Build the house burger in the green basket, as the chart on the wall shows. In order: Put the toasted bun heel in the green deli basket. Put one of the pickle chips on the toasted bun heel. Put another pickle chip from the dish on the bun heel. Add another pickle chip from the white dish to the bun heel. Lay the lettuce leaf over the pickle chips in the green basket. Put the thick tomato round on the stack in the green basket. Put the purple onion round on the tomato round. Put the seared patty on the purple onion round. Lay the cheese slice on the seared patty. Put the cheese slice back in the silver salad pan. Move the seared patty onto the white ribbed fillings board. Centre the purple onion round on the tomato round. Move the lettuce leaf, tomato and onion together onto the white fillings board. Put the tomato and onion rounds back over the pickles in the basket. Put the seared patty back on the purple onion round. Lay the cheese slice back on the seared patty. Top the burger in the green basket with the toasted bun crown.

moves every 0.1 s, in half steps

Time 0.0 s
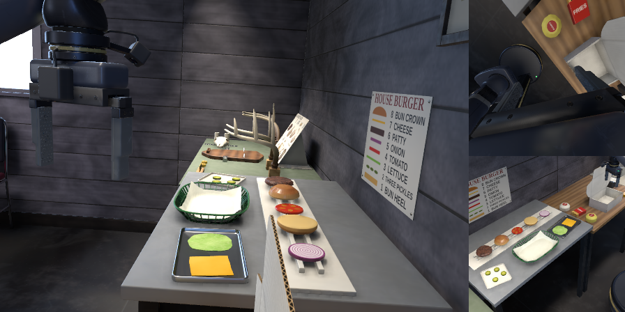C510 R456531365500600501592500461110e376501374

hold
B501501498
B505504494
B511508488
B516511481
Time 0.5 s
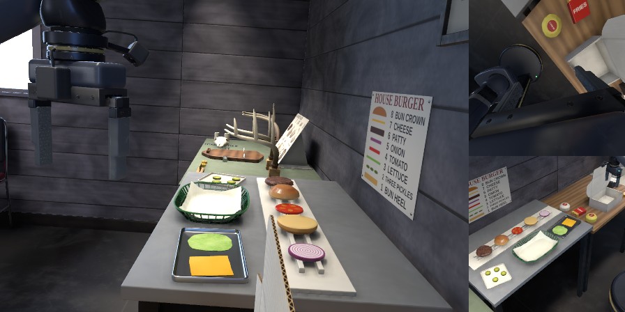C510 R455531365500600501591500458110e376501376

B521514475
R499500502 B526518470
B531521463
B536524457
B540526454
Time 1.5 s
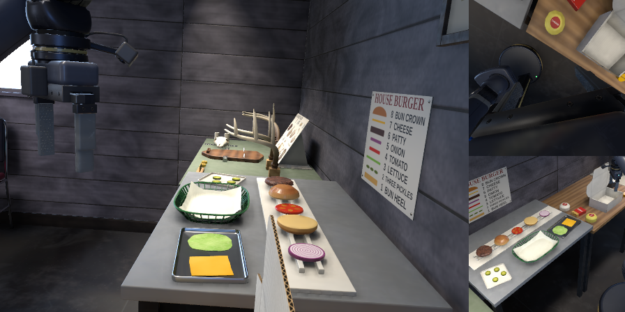C510 R446531376500600501570500429110e375501412

B559537432
B559538431
B559538431
B562539429
B561538430
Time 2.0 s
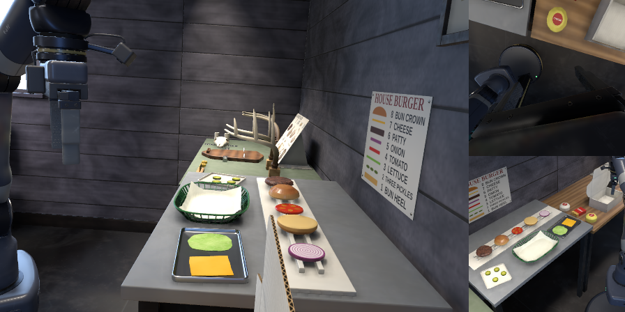C510 R442531387501600500549500413110e383501440

B560538430
B558537432
B558537433
B556536435
B552533440
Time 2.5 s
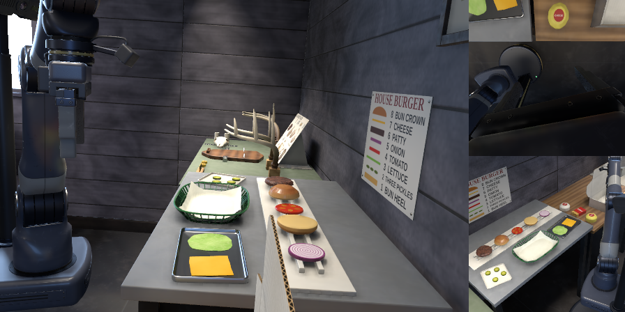C510 R441531397501600500525500403110e398501463

B549531443
B547530446
B543529450
B538526455
B533522460
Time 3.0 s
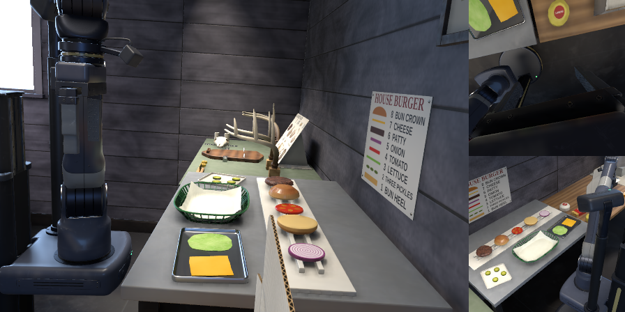C510 R442531405501600500506500400110e413501479

B529519466
B524516472
B519513478
B514510483
B508506490
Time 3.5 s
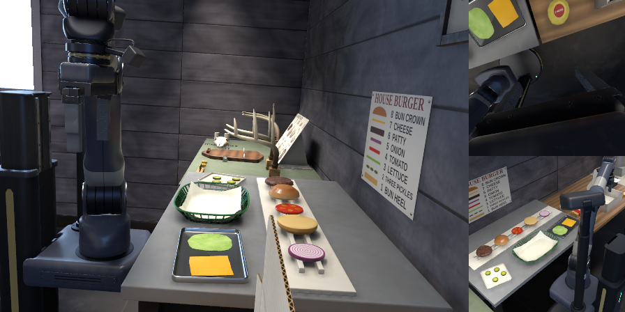C510 R443531408501600500497500400110e422501485

hold
hold
hold
hold
R519508514
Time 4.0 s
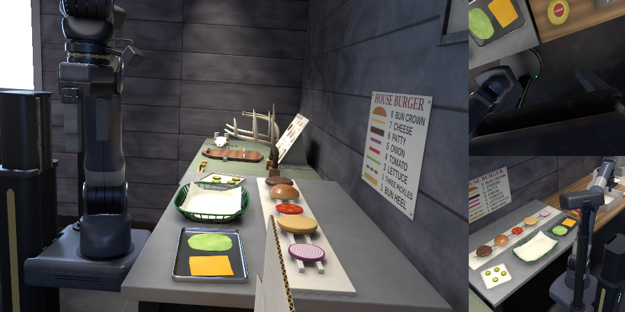C510 R443531408501600500497500400110e423501485

R540518530
R560526544
R572532552
R579536559
R582536561
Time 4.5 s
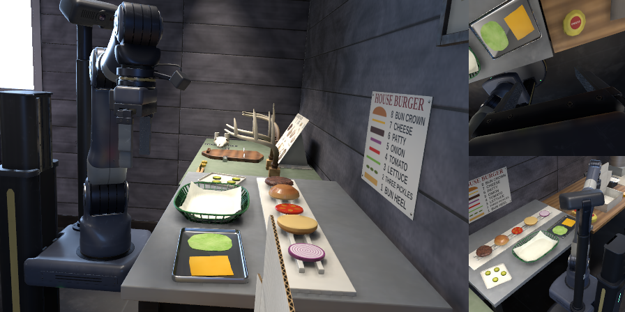C510 R462540422500600500497500400110e424498495

R583536559
R583538559500498500500
R583538559
R582536558
R583538559
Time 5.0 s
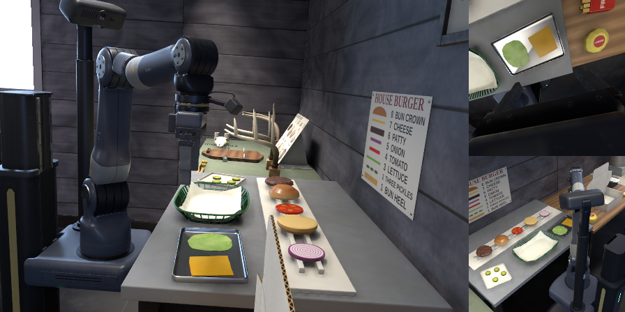C510 R483549437499600500498500400110e428497501

R582538558
R582538561
R583536559
R582536558
R583538559501498498500
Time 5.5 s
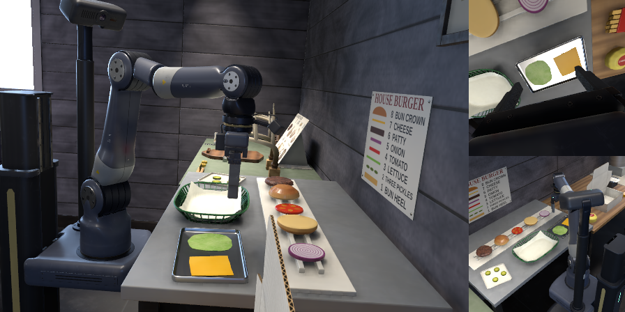C510 R508561455499600500498500400110e436499502

R582538558
R583538559
R583536559
R582536558
R583536556
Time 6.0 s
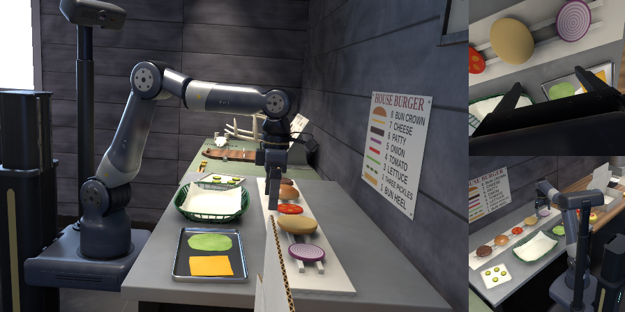C510 R531572472499600500498500400110e450504502

R581538555
R573536553
R561532545
R542524531
R523518516
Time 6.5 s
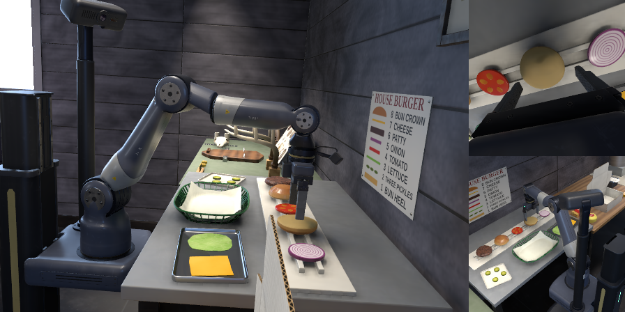C510 R547581484499600500498500400110e465511504

R508512505
R500506500
R498502499
hold
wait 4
R496498500
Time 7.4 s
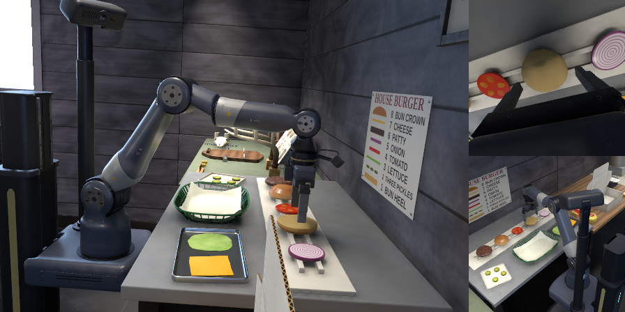C510 R548582484500600500498500400110e466512504

hold
hold
hold
R501514506
R504528509
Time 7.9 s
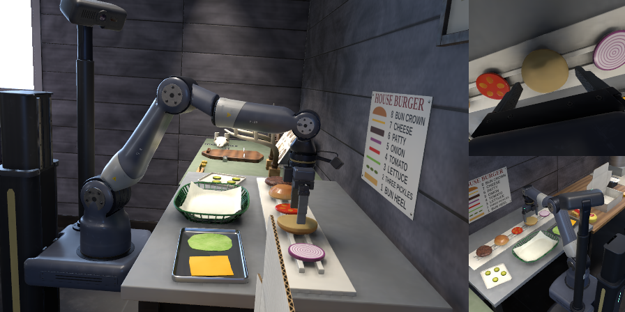C510 R548583485500600500498500400110e466512504

R503532507
R499528502
R498522499
R498514499
R498508499
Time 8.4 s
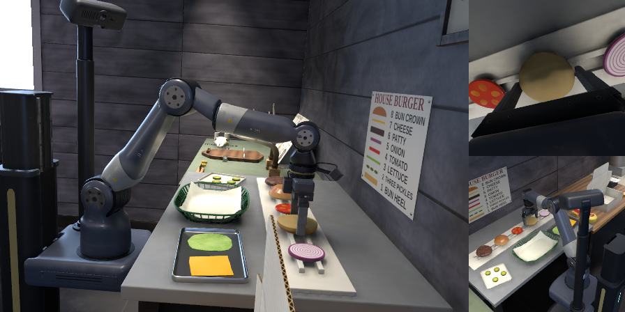C510 R548591485500600500498500400110e467513504

R497504501
hold
hold
R500498500498498499484
hold
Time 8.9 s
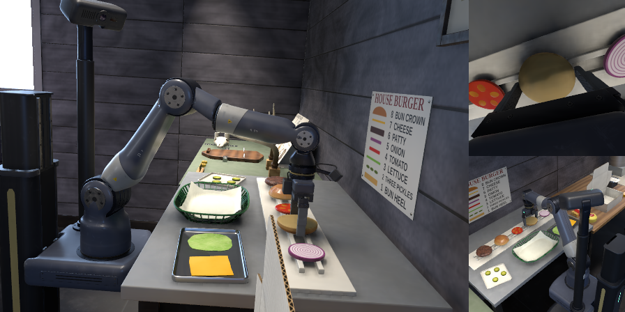C510 R548591486500600499499499400104e467513504

R498498499500500500500
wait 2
R497500501
R497498501
R497486501
R497470501
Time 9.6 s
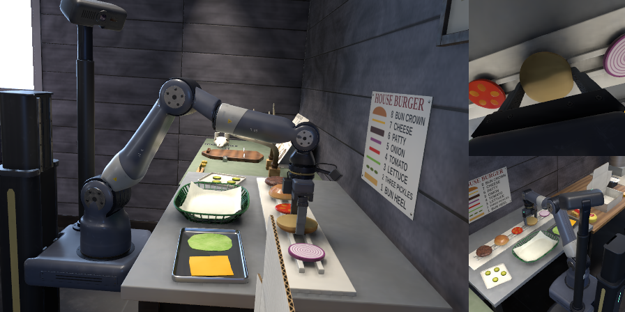C510 R548590486500600500499500400094e467513504

R492452505
R486444510
R474460519
R465482525
R476496516
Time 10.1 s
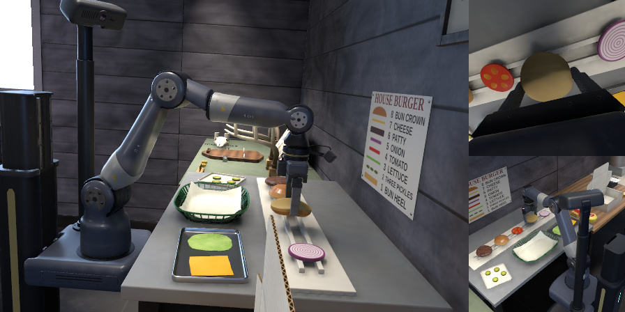C510 R543580490500600500499500400094e461508507

R491498504
hold
hold
hold
hold
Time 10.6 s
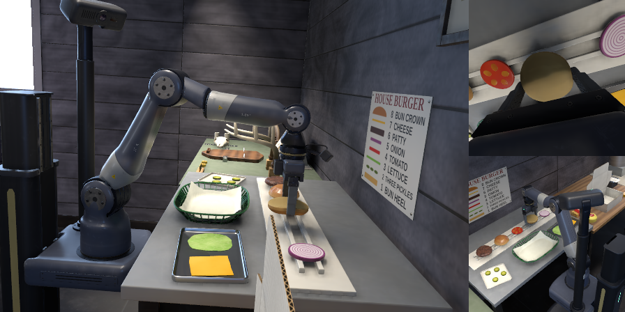C510 R542580490500600500499500400094e460508507

hold
hold
R478498517
R456498536
R434498553
R421498562
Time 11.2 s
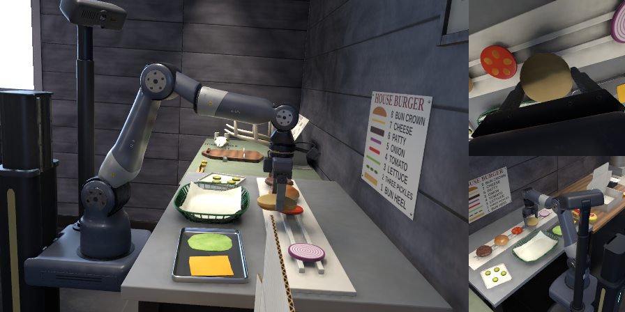C510 R536580495500600500499500400094e451503511

R416498568
R416498568
R414500569
R416500568
R414500569
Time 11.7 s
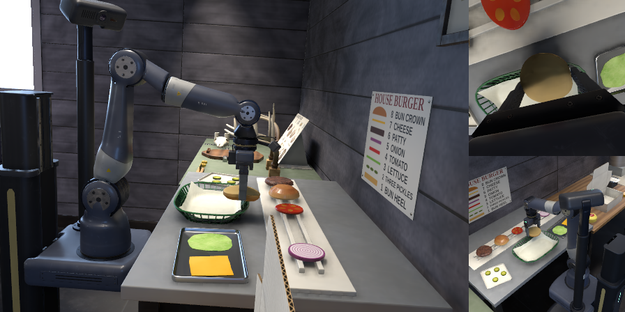C510 R513580514500600499499499400094e429496517

R416502568
R424510561
R436514550
R461516532
R482516514
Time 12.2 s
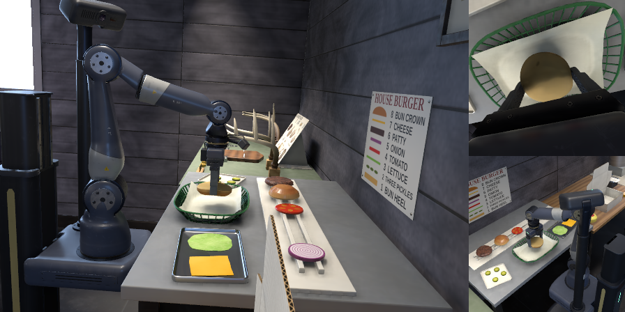C510 R492583530500600499499499400094e413495517

R495510504
R499502502
hold
hold
hold
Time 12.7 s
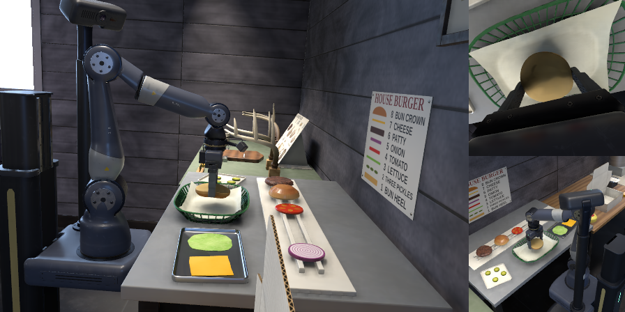C510 R491585531500600499499499400094e413495517

hold
R501500498
R504500498
hold
hold
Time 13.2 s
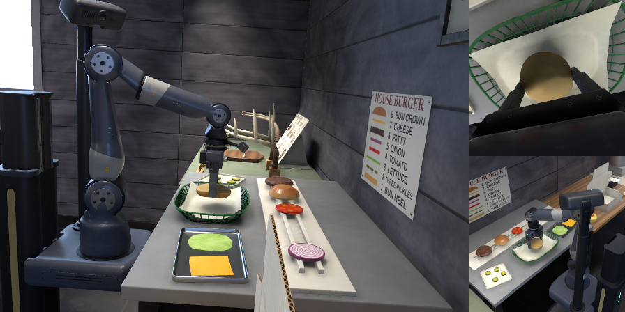C510 R491585531500600500499499400094e414495517

hold
R498516499
R498534499
R500540500
R500538500501500498500
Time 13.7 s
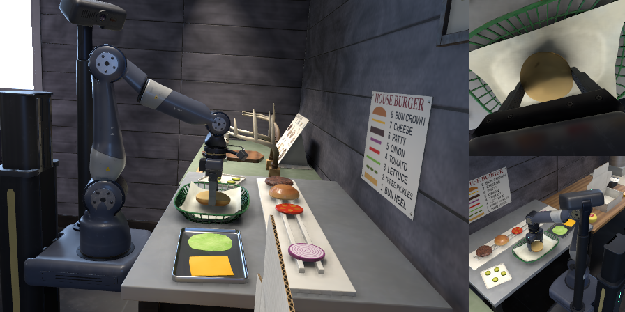C510 R491592531500600500499500400094e416495517

R498530499
R498518499
R498512499
R501508498500500500516
hold
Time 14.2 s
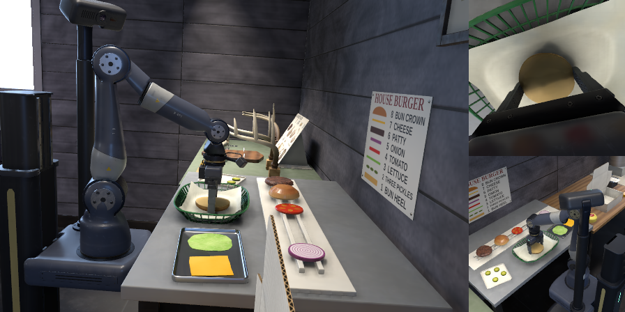C510 R491596531500600500499500400103e419495518

R500500500
hold
hold
hold
R498476499
R500452504500500500460
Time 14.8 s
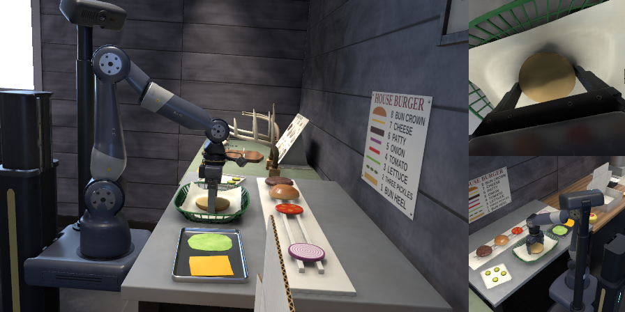C510 R491596531500600500499500400110e418495518

R501442529500500500460
R500444557500500500460
R501458581500500500460
R502478595500500500462
R502492603
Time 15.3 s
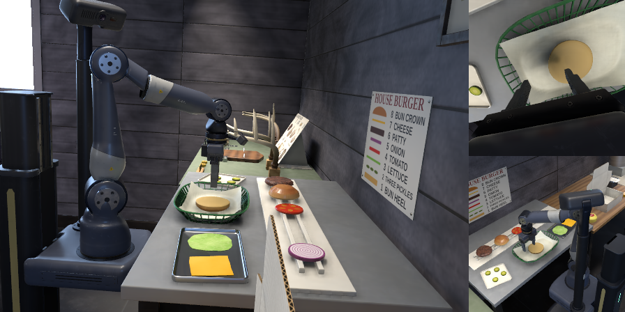C510 R491582548500600499499499400068e417495518

R502498603502500501500
R503500605
R502500603
R502500607
R502500603
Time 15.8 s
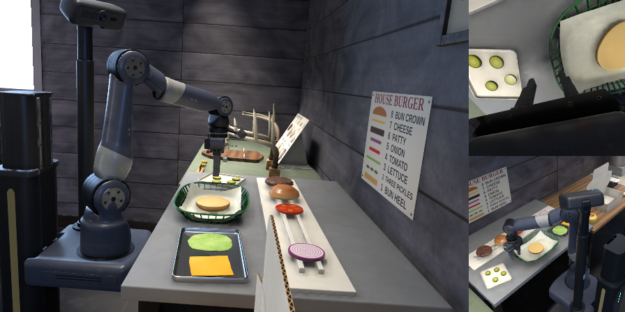C510 R491582577500600499499499400048e428497528

R501500604
R501500604503500499500
R502502603
R501504600
R502508588
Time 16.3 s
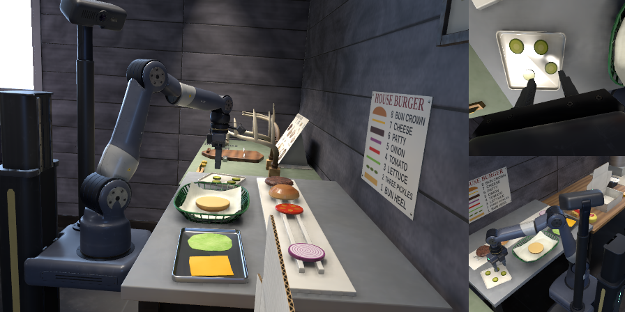C510 R491582607500600499499499400048e438502544

R502510572
R501512548
R500514523
R499512509
R500508500
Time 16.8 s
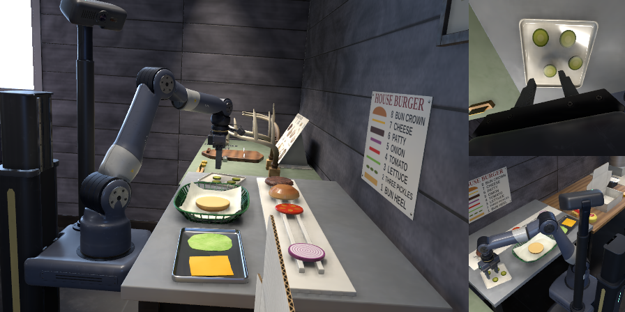C510 R491586619500600499499499400048e442507553

hold
hold
hold
hold
hold
R495514492
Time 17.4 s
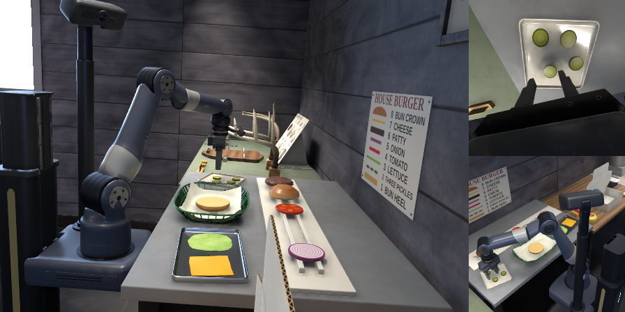C510 R491587618500600500499500400048e442507553

R494530487
R496534488
R499530494
R499524497
R499516497
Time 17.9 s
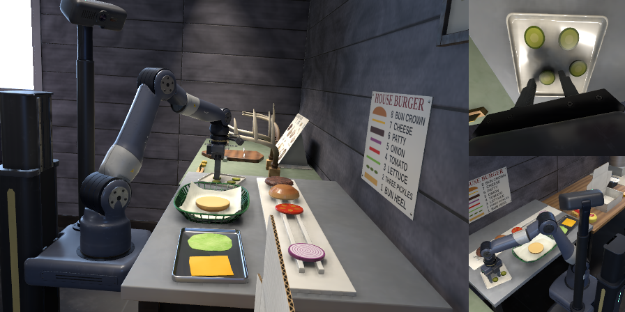C510 R491595617500600500499500400048e442507553

R499510497
R498506499
hold
hold
R501498498500500500478
hold
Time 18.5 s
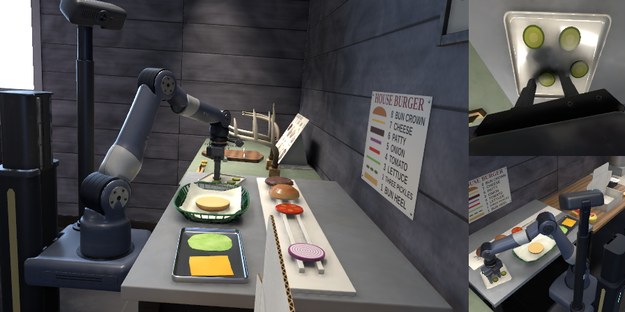C510 R491596617500600500499500400048e442507553

hold
hold
hold
hold
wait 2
R498482499
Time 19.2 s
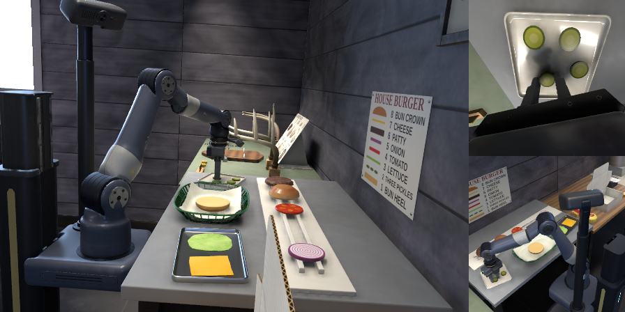C510 R491596617500600500499500400031e442507553

R499464494
R497446479
R498436458
R497448432
R497468411
